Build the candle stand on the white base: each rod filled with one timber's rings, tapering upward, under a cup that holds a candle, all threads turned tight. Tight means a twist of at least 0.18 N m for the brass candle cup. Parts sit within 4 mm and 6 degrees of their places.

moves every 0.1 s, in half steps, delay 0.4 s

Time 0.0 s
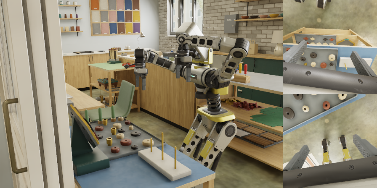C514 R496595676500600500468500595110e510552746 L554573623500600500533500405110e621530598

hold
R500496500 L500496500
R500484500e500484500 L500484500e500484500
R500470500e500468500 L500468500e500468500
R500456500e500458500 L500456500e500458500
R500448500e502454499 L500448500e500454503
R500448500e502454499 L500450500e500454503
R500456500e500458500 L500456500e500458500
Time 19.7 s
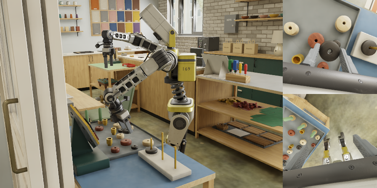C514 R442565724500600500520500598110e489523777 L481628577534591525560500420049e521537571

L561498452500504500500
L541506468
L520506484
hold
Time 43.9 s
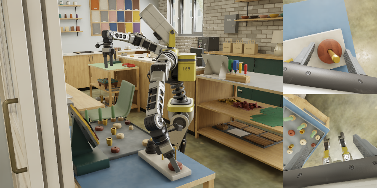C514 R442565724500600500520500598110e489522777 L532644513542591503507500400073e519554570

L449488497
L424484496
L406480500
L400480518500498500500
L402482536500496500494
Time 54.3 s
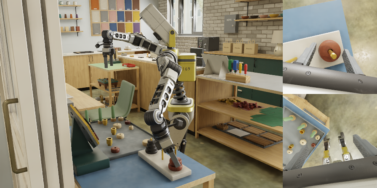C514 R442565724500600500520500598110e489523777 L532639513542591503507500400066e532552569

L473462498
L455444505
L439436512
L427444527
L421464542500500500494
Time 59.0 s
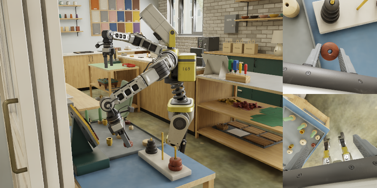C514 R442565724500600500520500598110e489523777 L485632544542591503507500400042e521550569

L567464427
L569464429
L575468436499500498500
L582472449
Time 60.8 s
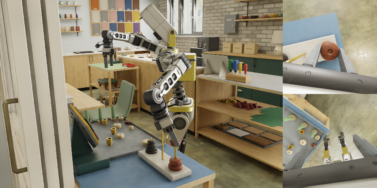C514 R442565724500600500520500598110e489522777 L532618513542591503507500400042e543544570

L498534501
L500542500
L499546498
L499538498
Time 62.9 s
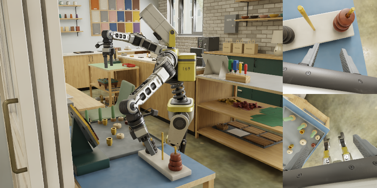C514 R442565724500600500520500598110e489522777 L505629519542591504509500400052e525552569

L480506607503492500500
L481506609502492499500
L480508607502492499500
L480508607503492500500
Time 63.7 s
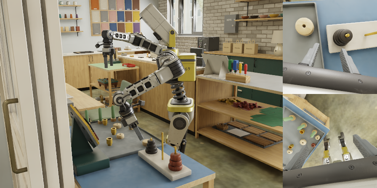C514 R442565724500600500520500598110e489522777 L494630564542591507519499402052e536549569

L479506606502492499500
L479506606500492500500
L479506606500492500500
L479506606501492502500
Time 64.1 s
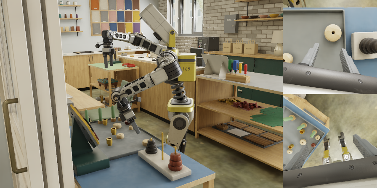C514 R442565724500600500520500598110e489523777 L490632587541591510525500403052e533550569

L479506606501492502500
L479506606502492499500
L479506606502492499500
L479504606501492502500e418512531
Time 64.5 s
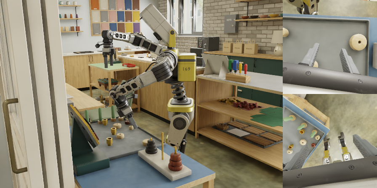C514 R442565724500600500520500598110e489523777 L486633610540591512531499405052e521552569

L479504606501492502500
L477504604500492500500
L477506604500492500500
L479508603501492502500
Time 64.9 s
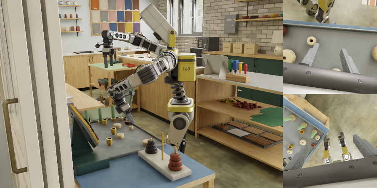C514 R442565724500600500520500598110e489523777 L482634633540590515536500407052e505556574

L481512599501492502500
L485516575e448516553
L491520547502496499500e467512539
L496514521e487504515
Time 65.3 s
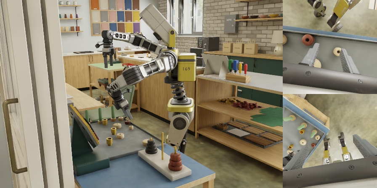C514 R442565724500600500520500598110e489522777 L477635656539591517541499409052e487559584

hold
hold
hold
hold
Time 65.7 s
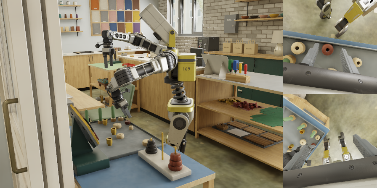C514 R442565724500600500520500598110e489523777 L475639670538590519545499411052e475563596

L500524500
L499546498
L499552498
L500542500
L500524500
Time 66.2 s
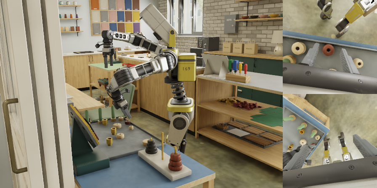C514 R442565724500600500520500598110e489522777 L474640670538590519545500411052e475564597

hold
hold
L500498500498500501476
hold
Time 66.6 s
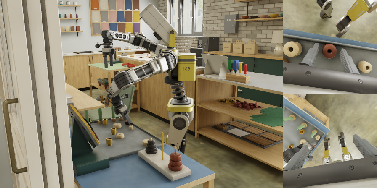C514 R442565724500600500520500598110e489522777 L475650670539590519545500411052e474568599

L501500502500500500500
hold
hold
L500500500
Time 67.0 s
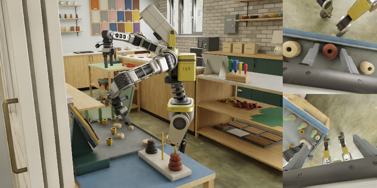C514 R442565724500600500520500598110e489522777 L474650670538591519545500411038e474568599

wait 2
L502478496
L506454488500502500500
L513438465500508500500
L523434439500514500500
L531446417500518500500
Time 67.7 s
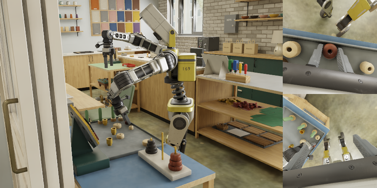C514 R442565724500600500520500598110e489522777 L474650670538591519545500411035e474568599

L536462406500520500500
L539474401499522498500
L538478399499522498500
L538480399499522498500
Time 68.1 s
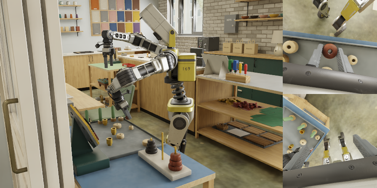C514 R442565724500600500520500598110e489522777 L477638663538591517540500408035e480562591

L538480399499522498500
L540478398500522500500
L540478398500522500500
L538480399499522498500e598488482
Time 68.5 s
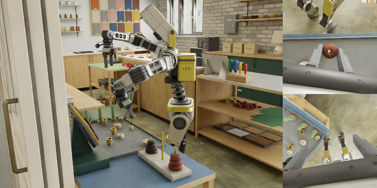C514 R442565724500600500520500598110e489522777 L485631642541591511525500403035e497557577

L538480399499524498500e597494490
L538478399497524500500e594496497
L538478399497522500500
L538480399500522500500
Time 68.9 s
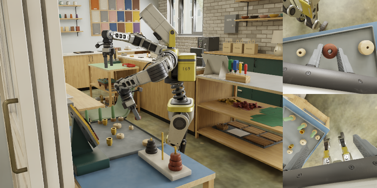C514 R442565724500600500520500598110e489522777 L493626620542591505510501400035e519552570

L538480399500522500500
L535478399499522498500e566490517
L535478399499522498500
L536478400500522500500
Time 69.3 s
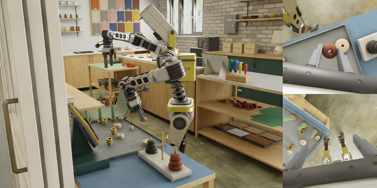C514 R442565724500600500520500598110e489522777 L501621598542591497493500400035e540551569

L538478399498522501500
L537478398497522500500e539486518
L535478399499522498500e528490513
L536480400500524500500e523490513
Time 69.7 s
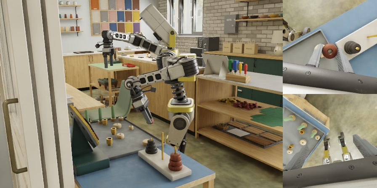C514 R442565724500600500520500598110e489523777 L509617576541591491477501403035e555548573

L536480400498524501500e520488512
L536478400498522501500e515492509
L535478399500522500500e505494503
L535484399500522500500e500498500
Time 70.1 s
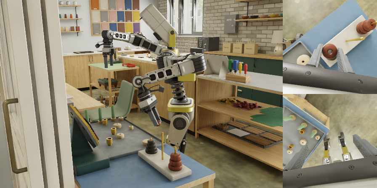C514 R442565724500600500520500598110e489522777 L517612554539591484462500408035e564544576

L533492403499522498500e496504498
L529520417497520500500
L522550434498516501500
L512558460500510500500
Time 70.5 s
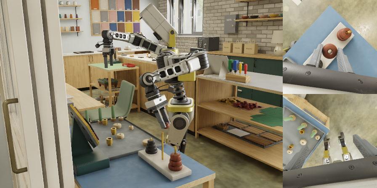C514 R442565724500600500520500598110e489522777 L526607530535591478445501416035e567542578

L502550483
L496530498
hold
hold
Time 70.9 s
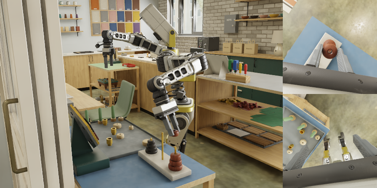C514 R442565724500600500520500598110e489523777 L531611514532591473436500423035e565545577

hold
L500506500
L500512500
L500516500
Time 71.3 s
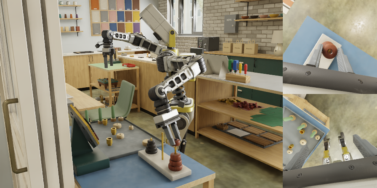C514 R442565724500600500520500598110e489523777 L532618512532591473435500424035e563547576

L500518500
L500524500
L500530500
L500532500
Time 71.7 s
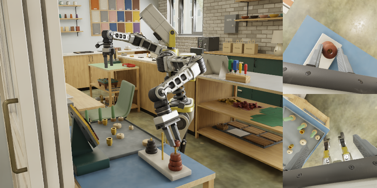C514 R442565724500600500520500598110e489523777 L532620512532591473435500424035e563548576

L500528500500500500515
hold
L500504500
hold
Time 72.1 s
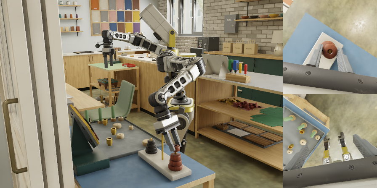C514 R442565724500600500520500598110e489523777 L532626512532591473435500424035e561550575

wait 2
L492480506
L485458514
L477434523e513480507
L472422532e513478507
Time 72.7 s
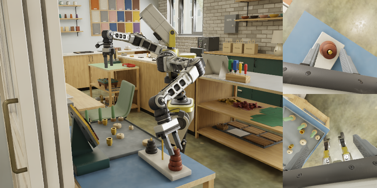C514 R442565724500600500520500598110e489523777 L532628512532591473435500424050e561550574

L464424548
L459440565500500500525
L462470581
L465500591
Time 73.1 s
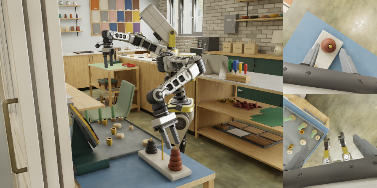C514 R442565724500600500520500598110e489523777 L528618516532591472435500424050e563546576

L470526592e507506502
L473542589e498514497
L472550588e492512493
L473550589e481512489
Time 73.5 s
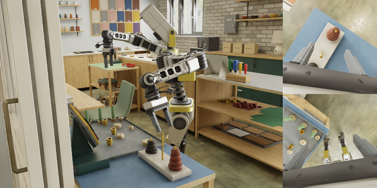C514 R442565724500600500520500598110e489523777 L521607528532591472434500425075e565542577

L475548588e475514487
L475550588
L477550587
L477548587
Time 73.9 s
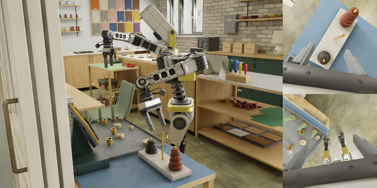C514 R442565724500600500520500598110e489522777 L515615548532590472434500425075e565544577

L475550585e437520478
L478550578e431522480
L484544558e440514486
L492536535e455510492
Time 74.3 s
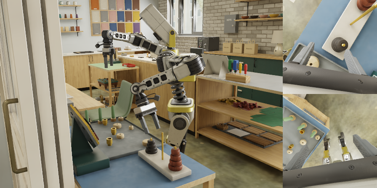C514 R442565724500600500520500598110e489523777 L510626567532590472434500425075e557547573

L497522515
hold
hold
hold
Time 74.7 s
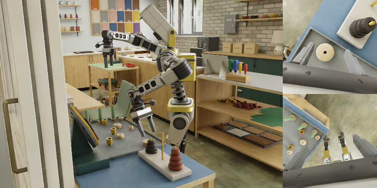C514 R442565724500600500520500598110e489522777 L505636583532590472434500425075e543550570

L497524500
L497548500
L500552500
L501542502e460500498
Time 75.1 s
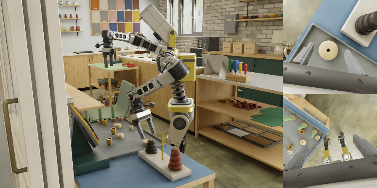C514 R442565724500600500520500598110e489523777 L505639585532591472434500424075e540551569

L500524500e473498498
L500508500e490498500
hold
L501500502500500500476
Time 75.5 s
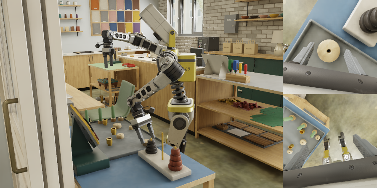C514 R442565724500600500520500598110e489523777 L505647585532591472435500424075e534552569

hold
hold
hold
hold
